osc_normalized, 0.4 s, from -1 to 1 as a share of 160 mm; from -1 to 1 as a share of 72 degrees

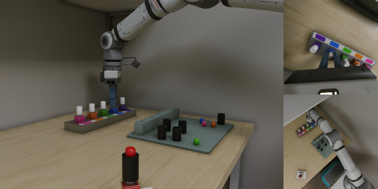R 785 -137 64, 0 0 -100, -48 88 0, 18. Camera 239 583 225, 50 -85 -14, -86 -51 1

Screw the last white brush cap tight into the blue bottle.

[0.000, 0.000, 0.000, 0.000, 0.000, -0.190, 0.75]
